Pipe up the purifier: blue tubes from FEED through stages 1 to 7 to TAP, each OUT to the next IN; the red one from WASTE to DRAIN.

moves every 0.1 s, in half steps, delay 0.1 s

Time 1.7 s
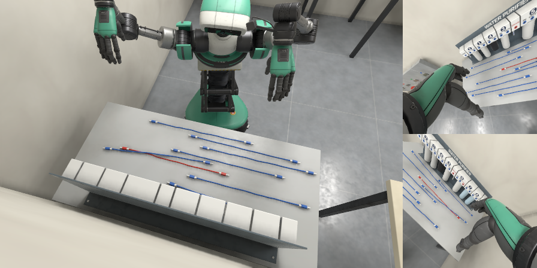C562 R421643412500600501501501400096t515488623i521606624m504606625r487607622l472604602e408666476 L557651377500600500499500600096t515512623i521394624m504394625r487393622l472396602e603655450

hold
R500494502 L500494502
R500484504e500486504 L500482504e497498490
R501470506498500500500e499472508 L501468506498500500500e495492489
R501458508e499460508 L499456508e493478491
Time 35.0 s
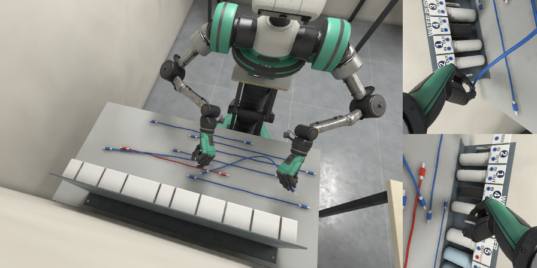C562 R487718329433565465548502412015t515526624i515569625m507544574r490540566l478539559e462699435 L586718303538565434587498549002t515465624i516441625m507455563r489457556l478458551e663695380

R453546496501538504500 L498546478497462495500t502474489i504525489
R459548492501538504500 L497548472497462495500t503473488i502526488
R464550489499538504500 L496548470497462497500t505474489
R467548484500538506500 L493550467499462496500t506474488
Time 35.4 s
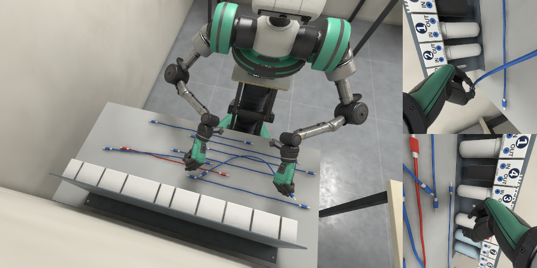C562 R477727329424563484523503403015t515526624i515569625m507544574r490540566l478539559e468704432 L587727298556563446571497570001t513464624i516441625m507455563r489457556l478458551e650703378

R468544480502538506500 L493550465499464496500
R468534473501536504500 L491550457499466496500
R470526466501532504500 L490550447497468497500
R474516463501530504500 L489548443497474497500
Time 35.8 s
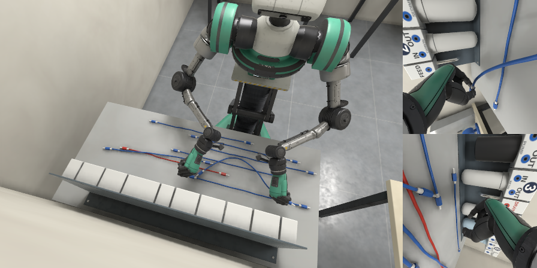C562 R470735325421561505496504400015t515526624i515569625m507544574r490540566l478539559e477707423 L586737291569561462551496586001t515464623i516441625m507455563r489457556l478458551e634706374

R477506461501526502500 L489544443499480496500
R482496463499520502500 L490536445499484498500
R487490466499516502500 L489528449498490501500
R491490473501512502500 L492520461498494501500
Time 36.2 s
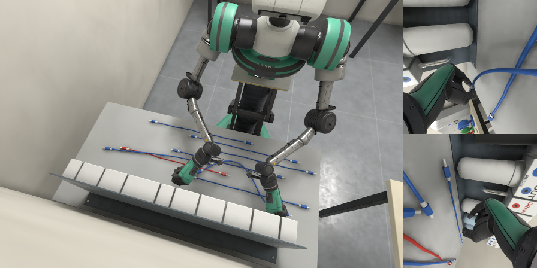C562 R465736318421559519479504402015t515526624i515569625m507544574r490540566l478539559e484705412 L584746280576559472537496593001t516464623i516441625m507455563r489457556l478458551e618703370

R494490479500506500500 L495514472
R497494488500502500500 L498506484500498500500
Lt503480492i504521492
Lt501488496i502513496m500500499
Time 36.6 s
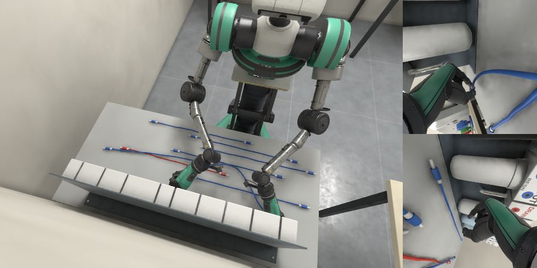C562 R464735315422559523474504403015t515526624i515569625m507544574r490540566l478539559e486703408 L583749275577559474534496594001t516464623i516441625m507455563r489457556l478458551e613700368

Lt501489496i501512496
hold
hold
hold
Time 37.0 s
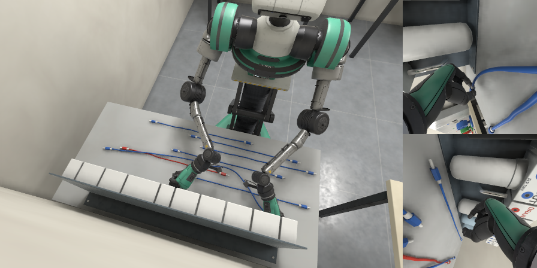C562 R464735315422559523475504403015t515526624i515569625m507544574r490540566l478539559e485703408 L583749275577559474535496594002t516465624i516441626m507455562r489457556l478458551e613700368

R508502508500496500500
R519504518500492500500
R535510532500484500500e477516539
R547514545500476500500
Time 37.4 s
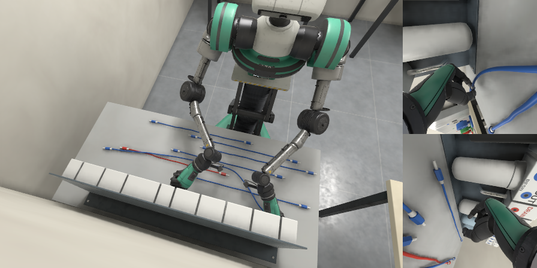C562 R467736317421559520478504402015t515526624i515569625m507544574r490540566l478539559e483705412 L583749275577559474535496594002t516465624i516441626m507455562r489457556l478458551e613700368

R563520560500468500500
R569520567500464500500
R566520563500466500500
R557516553500472500500
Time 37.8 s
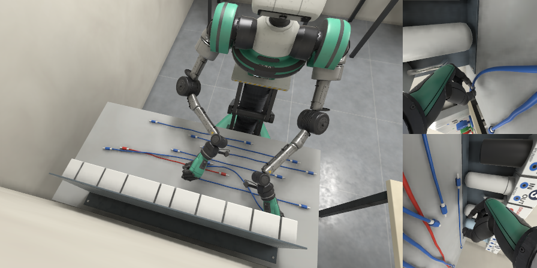C562 R479739328419559501501504400015t515526624i515569625m507544574r490540566l478539559e477710427 L583749275577559474535496594002t516465624i516441626m507455562r489457556l478458551e614700368

R543512538500480500500
R527508526500486500500
R511504511
hold
